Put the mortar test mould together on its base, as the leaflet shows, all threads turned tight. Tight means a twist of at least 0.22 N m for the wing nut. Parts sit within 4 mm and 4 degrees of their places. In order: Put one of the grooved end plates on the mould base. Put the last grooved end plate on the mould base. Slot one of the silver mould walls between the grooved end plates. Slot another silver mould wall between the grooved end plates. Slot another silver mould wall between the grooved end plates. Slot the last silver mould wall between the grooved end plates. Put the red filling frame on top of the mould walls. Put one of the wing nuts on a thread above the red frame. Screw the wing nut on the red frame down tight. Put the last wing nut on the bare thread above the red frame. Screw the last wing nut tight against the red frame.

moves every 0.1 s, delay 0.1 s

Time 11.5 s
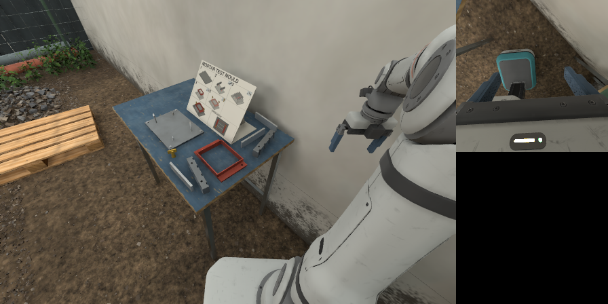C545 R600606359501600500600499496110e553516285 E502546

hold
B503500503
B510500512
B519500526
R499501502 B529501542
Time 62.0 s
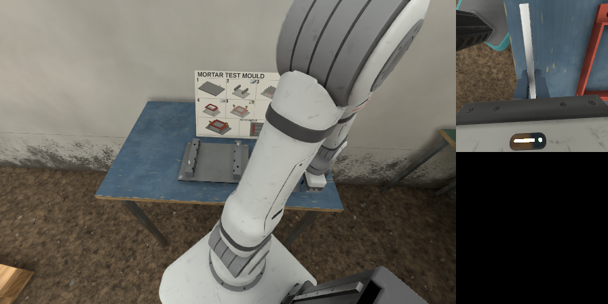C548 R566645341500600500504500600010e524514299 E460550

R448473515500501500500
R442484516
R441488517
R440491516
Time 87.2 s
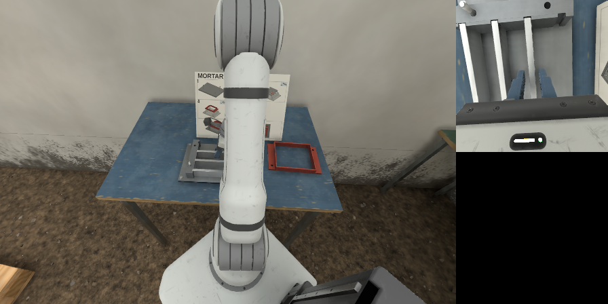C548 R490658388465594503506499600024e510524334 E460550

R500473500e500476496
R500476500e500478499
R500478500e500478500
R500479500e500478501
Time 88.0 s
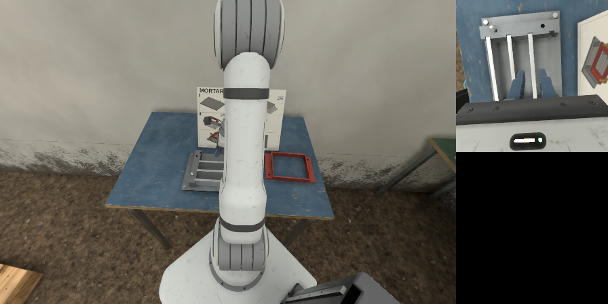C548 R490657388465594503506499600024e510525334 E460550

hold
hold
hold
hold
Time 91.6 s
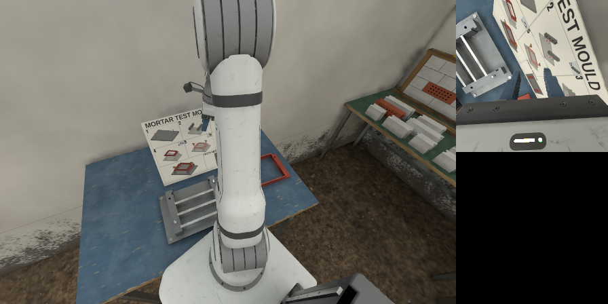C548 R474623407476597501494497600040e502521326 E460550

R466477544501492494500
R464487545501492494500
R462498544501492494500
R462515538501491494500
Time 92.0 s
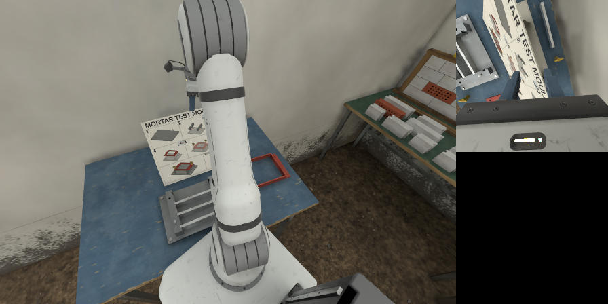C548 R459617425485599500482497598040e493530340 E460550

R464530531501491494500
R470543521502492494500
R476549511502492494500
R482550504501493495500
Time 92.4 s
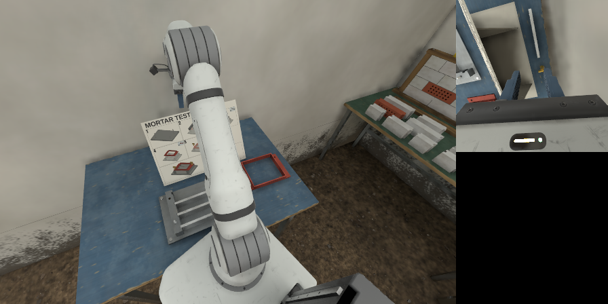C549 R448630434493600500472498596040e482543352 E460550

R486547500500494495500
R490544498500495496500
R490542496
R491541495501498499500
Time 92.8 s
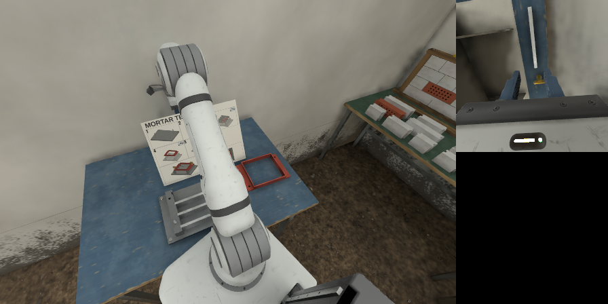C548 R442649434500600500463500593040e476552358 E460550

R492541495
R492539494500500500500
R493535494
R496522496
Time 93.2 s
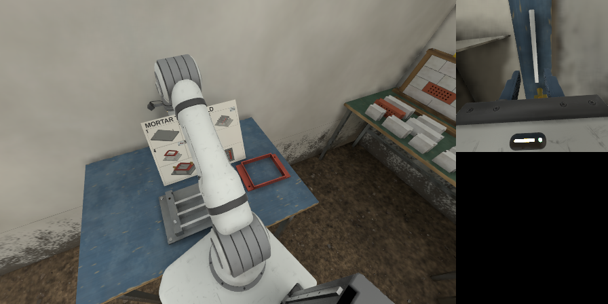C548 R438666432500600500463500593040e472559361 E460550

hold
hold
hold
hold
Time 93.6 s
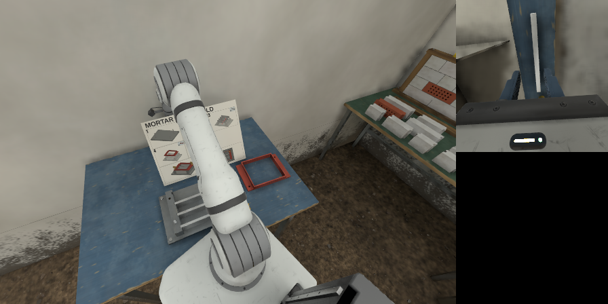C548 R438670432500600500463500593040e471560362 E460550

hold
R500516503
R500532505
R500539504
R500532502
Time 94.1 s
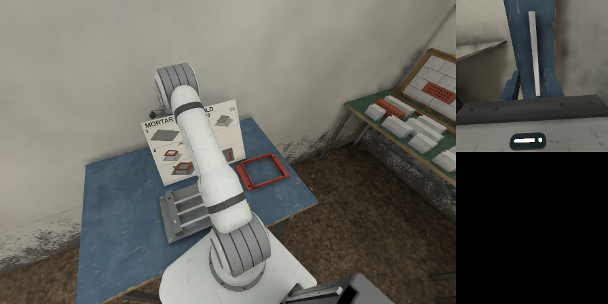C549 R438678433500600500463501593040e470567365 E460550

R501522499
R501514499501500500460
R500506500
hold
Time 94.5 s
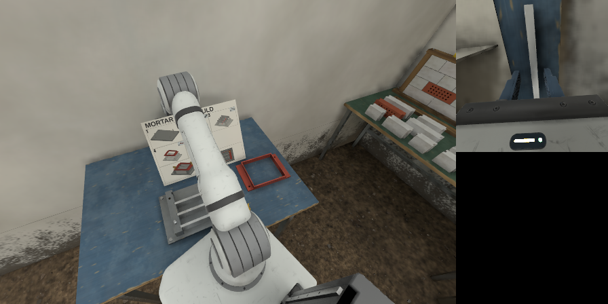C549 R438687433500600500463500593040e469571367 E460550

hold
hold
hold
hold
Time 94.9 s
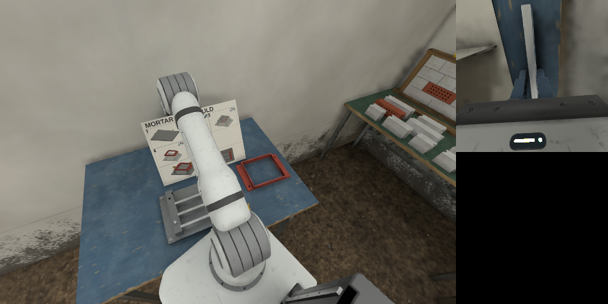C548 R438687433500600501463500593010e469571367 E460550

hold
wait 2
R500486500
R500471500
R500459500
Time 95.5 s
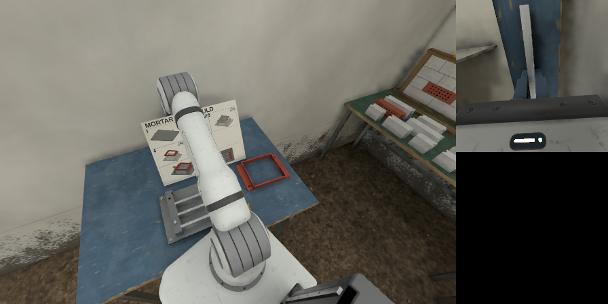C549 R438684433500600500463500593010e470568365 E460550

R500457499
R500458499
R499459499
R500459498
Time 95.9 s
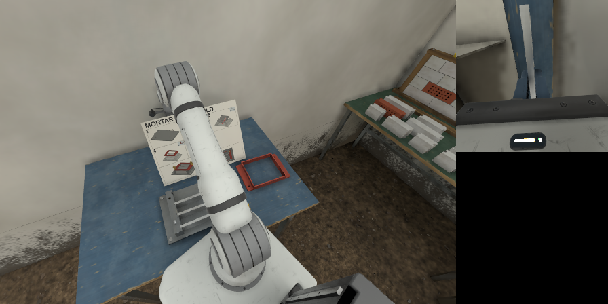C549 R438668433500600500463500593010e472559361 E460550

R500458498
R501457497
R501456496
R501455495500499501500
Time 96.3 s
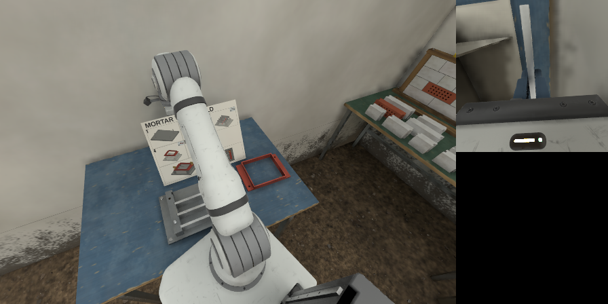C549 R438649431500600500463500593010e474550355 E460550

R501453494
R502447491
R504440487
R508439478
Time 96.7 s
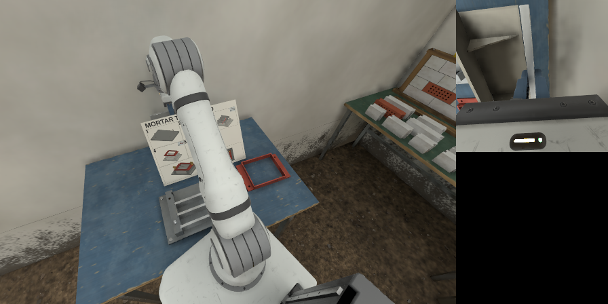C549 R438631428500600501462499592010e478541348 E460550

R512447469
R517470457
R521494448
R523517446499499500500
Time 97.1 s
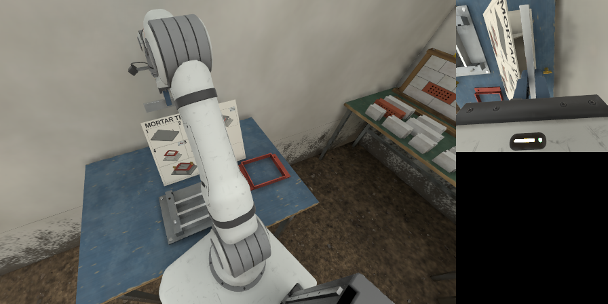C548 R444615415500600501462499592010e485527332 E460550

R522530449
R521539453
R519541455
R519542457
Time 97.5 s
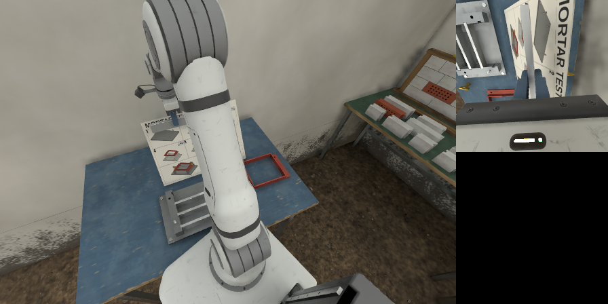C548 R453631392500600500461499592010e490522322 E460550

R518544458
R518546459
R517546460
R516545459
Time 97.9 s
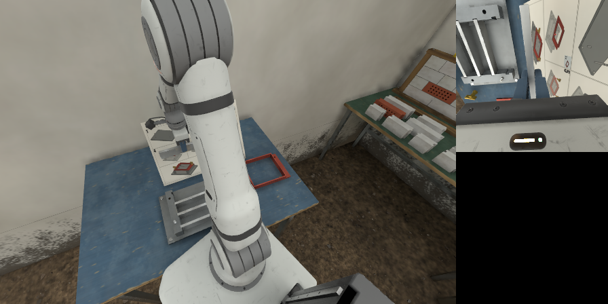C548 R460648377499600500461499592010e489521321 E460550

R515544460
R511541466500499499500
R507536474
R504524486
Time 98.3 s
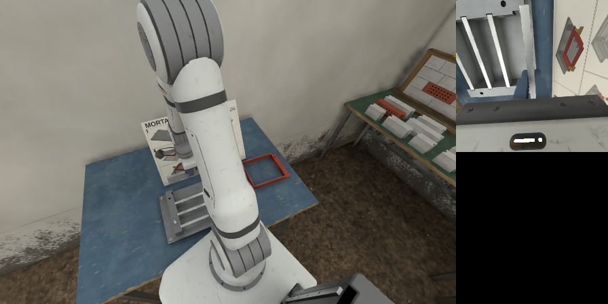C548 R465666362500600501461500592010e484525327 E460550

R502512494
R500504499
R500501500
hold
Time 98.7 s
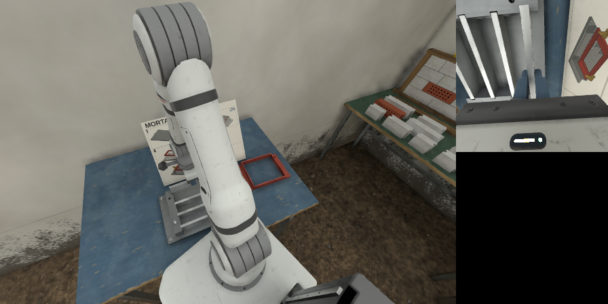C548 R465672360500600500460500592010e482527330 E460550

hold
hold
hold
R499502499
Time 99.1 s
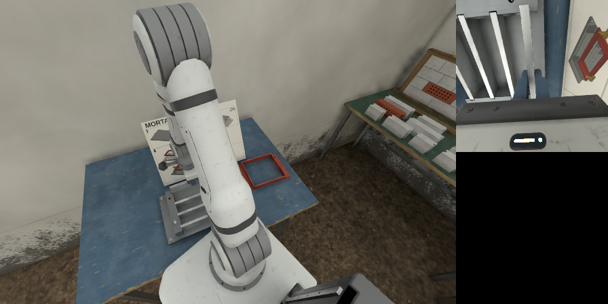C548 R465672360500600500460500592010e482527330 E460550

R499505498500501501500
R499507498
R499508500
R500513500
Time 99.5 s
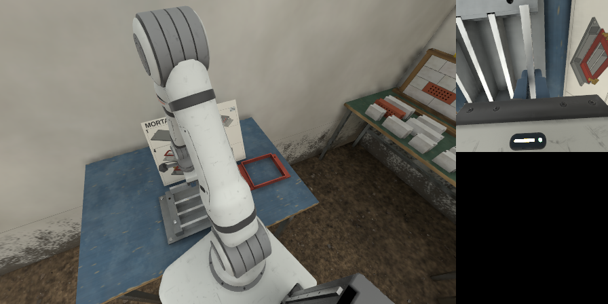C548 R465676360500600500461499592010e480529333 E460550

R500517500
R500516500
R500513500
R500509499
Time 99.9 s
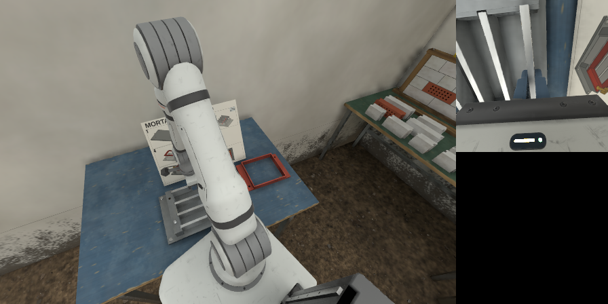C548 R465683360500600500461500592010e477534339 E460550

R500506499
hold
R500500500
hold
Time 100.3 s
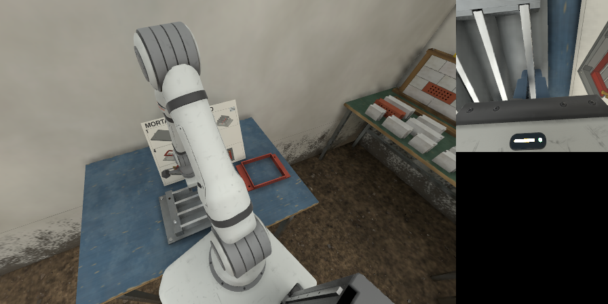C548 R465684360500600500461499592010e476535340 E460550

hold
R500501500500500500514
hold
hold
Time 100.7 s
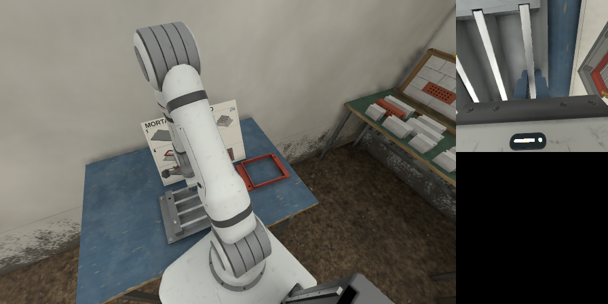C548 R465685360500600500461499592019e476536340 E460550

hold
hold
hold
R500484500
R502467501
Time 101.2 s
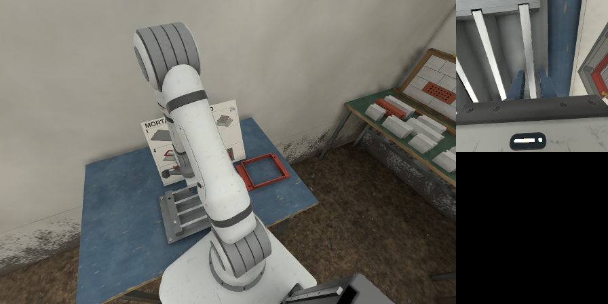C549 R465683359500600500461500592024e477534338 E460550

R512456506
R524457513
R536470522499501500500
R545484527
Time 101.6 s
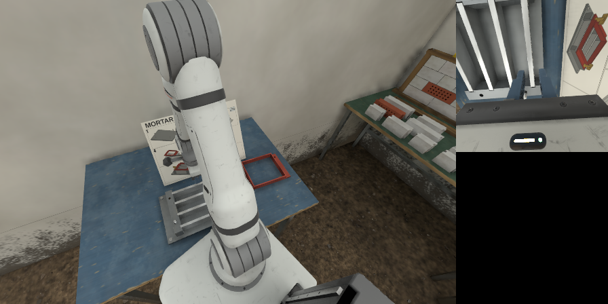C548 R473666365499600500461499592024e490524328 E460550

R550495530
R551500531500501499500
R551503531
R551503531500501500500
